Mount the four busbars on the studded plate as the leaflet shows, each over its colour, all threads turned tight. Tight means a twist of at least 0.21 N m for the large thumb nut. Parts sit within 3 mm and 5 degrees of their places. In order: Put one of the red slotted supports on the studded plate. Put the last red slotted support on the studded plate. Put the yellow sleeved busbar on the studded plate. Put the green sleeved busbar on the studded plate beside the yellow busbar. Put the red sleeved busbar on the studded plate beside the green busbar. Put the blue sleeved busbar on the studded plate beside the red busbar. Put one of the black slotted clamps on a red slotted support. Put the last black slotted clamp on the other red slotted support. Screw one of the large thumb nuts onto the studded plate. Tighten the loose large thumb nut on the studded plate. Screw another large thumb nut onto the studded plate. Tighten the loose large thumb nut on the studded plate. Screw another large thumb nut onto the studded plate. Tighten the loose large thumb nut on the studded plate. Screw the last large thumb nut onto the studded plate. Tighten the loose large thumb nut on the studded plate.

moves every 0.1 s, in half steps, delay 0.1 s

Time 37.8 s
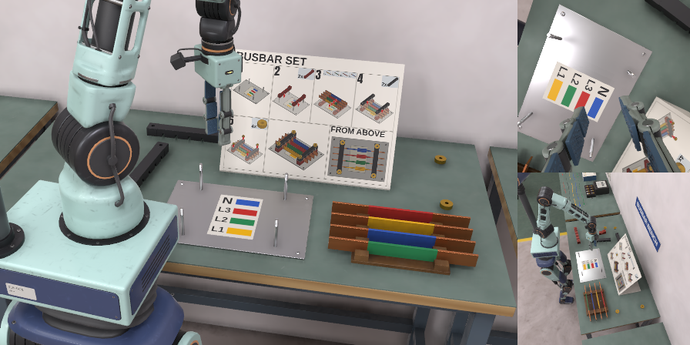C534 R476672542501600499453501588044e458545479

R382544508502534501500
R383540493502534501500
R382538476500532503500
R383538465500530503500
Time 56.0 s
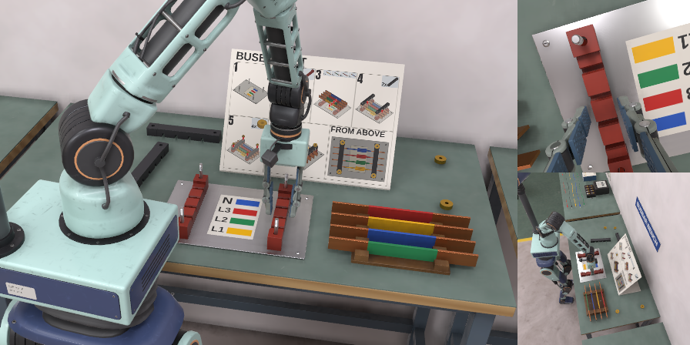C534 R519703522501600500402501520036e493561477

R587458488500562500500
R610472482500578500500
R621486480500590500500
R619496481499594502500e539536508
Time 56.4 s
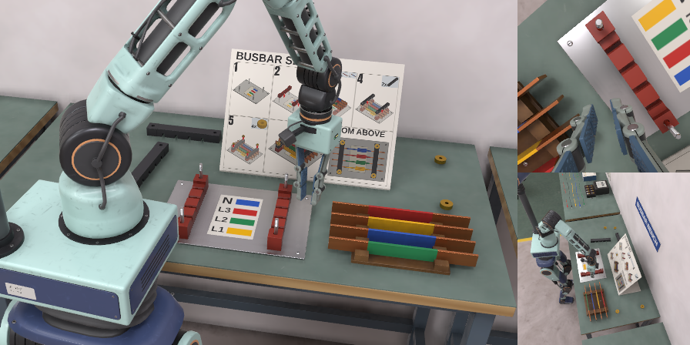C534 R538694519501600499423501564021e496563476

R620498482500596500500e544544511
R617500479498592499500e540546516
R607502482498578499500
R595504486500562497500
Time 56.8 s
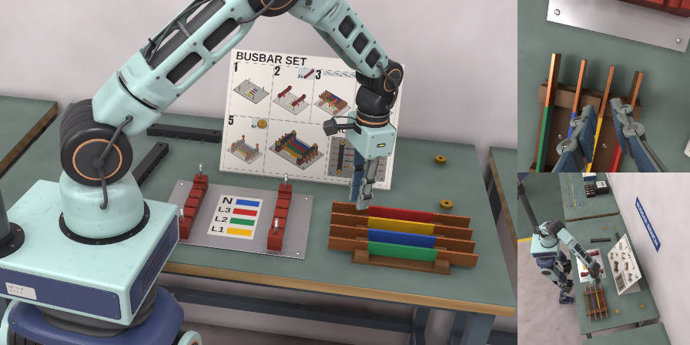C534 R564694515499600499483501599021e506574479

R582506487500546497500
R561510489500530497500
R541516494501516498500
R521516498501506498500
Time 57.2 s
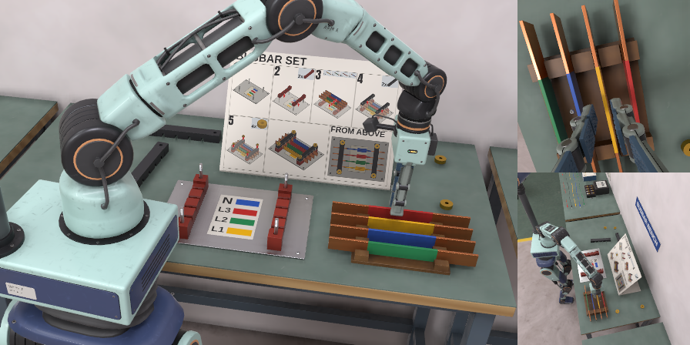C534 R580696512499600499515501599021e512584481

R508510499
R503504500
hold
hold
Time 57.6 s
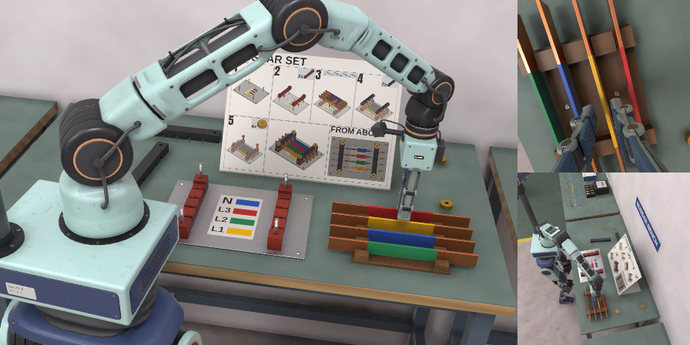C534 R582698512499600499516501599021e513585481

hold
R500520500
R499542502500500497500
R499546502
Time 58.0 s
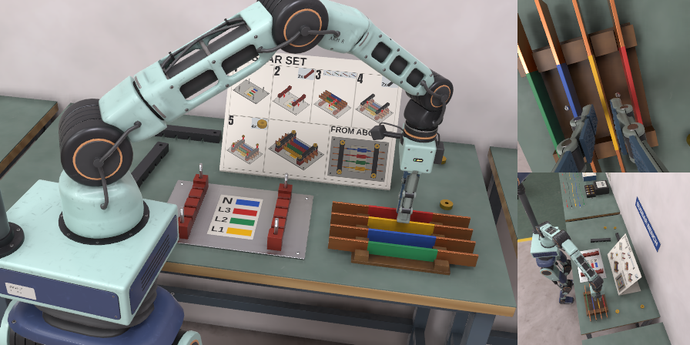C534 R582702512500600499516501599021e514587482

R499530502
R500516500
hold
R500500500
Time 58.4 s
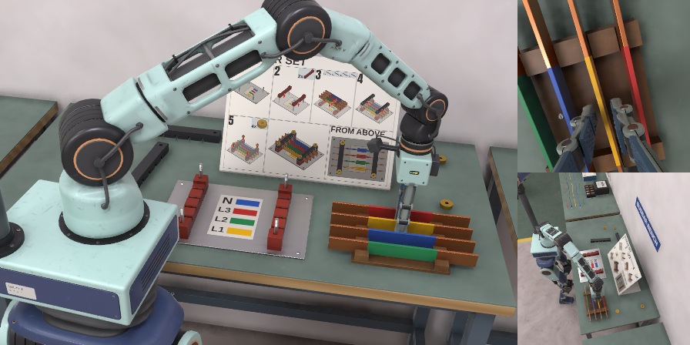C534 R582707512500600499516501599021e515589482

R500500500500500500478
R500500500
hold
hold
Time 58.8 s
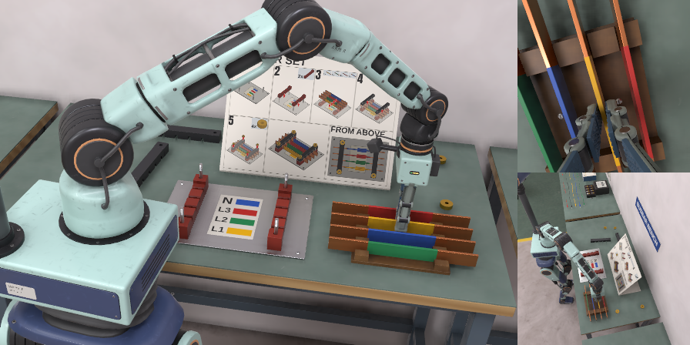C534 R582707512500600499516501599005e515589482

hold
hold
hold
hold
R498472499
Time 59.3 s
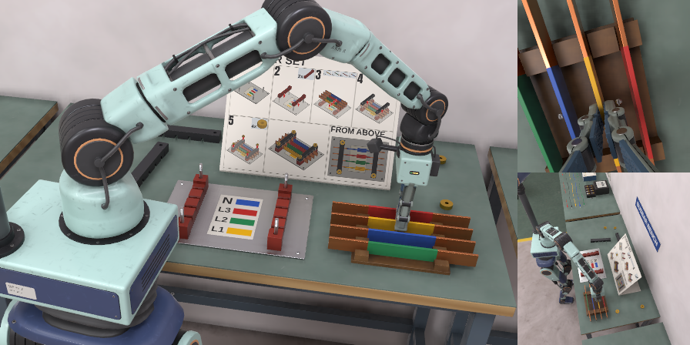C534 R582707512500600499516501599004e515589482

R493448500
R466440500
R431450501
R398466502e445424488
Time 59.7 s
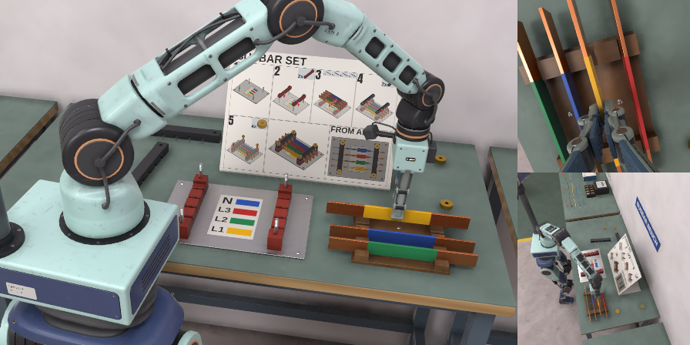C534 R574697512501600499516501599004e508578481

R377480502
R365492501
R365496501
R365498501499500504500
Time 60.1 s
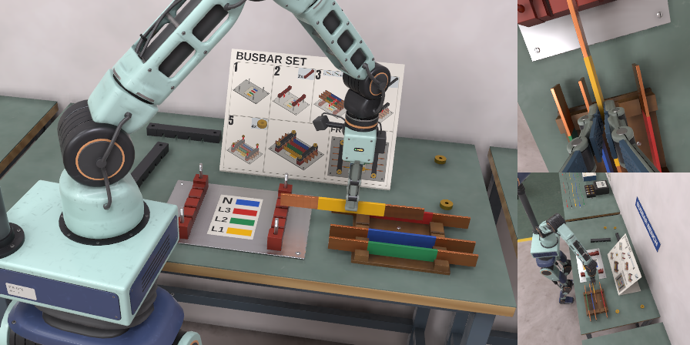C534 R546694513502600499516501599004e493562480

R365498501
R362496501
R362496501
R372498501e445470498
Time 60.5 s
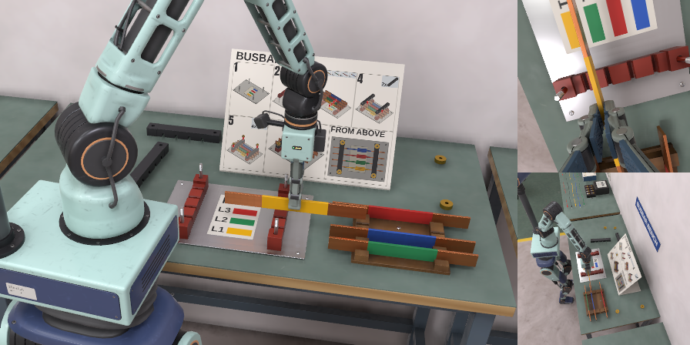C534 R517694513501600499516501599004e478552481

R380504501
R398510499
R418516501
R450524502
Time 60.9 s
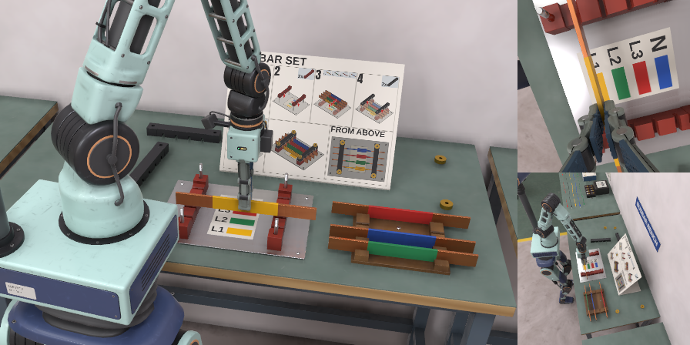C534 R494697513501600499516501599004e469549483

R476528500
R493520500
hold
R500498500
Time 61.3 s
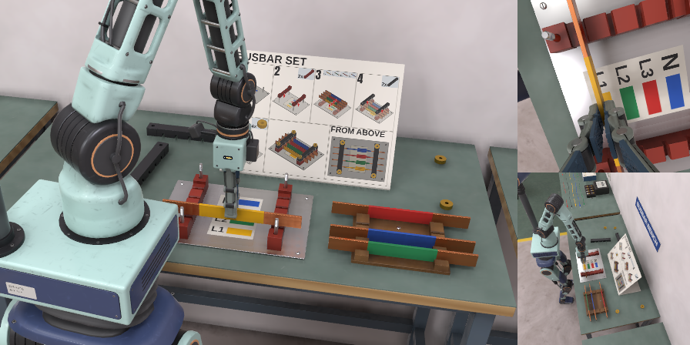C534 R491701513500600499516501599004e471551486

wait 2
R502500501
R500504503
R500508503
R499510502
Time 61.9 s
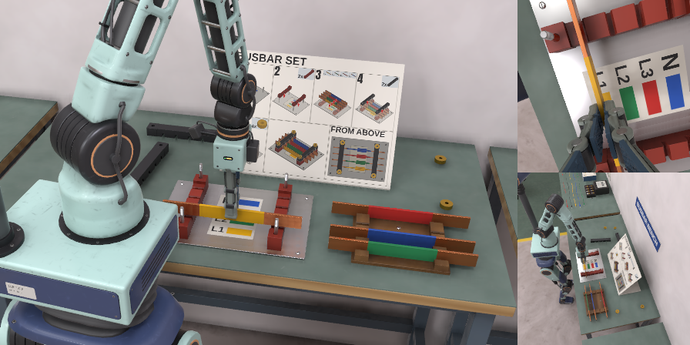C534 R491702514500600499516501599004e471551488

R500508500
R500508500
R500508500
R500510500
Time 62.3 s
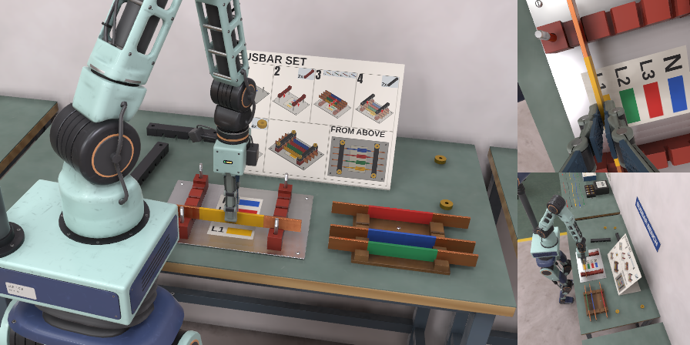C534 R491705514500600499516501599004e473553490

R500506500
hold
R500500500
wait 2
R500502500500500500512
hold
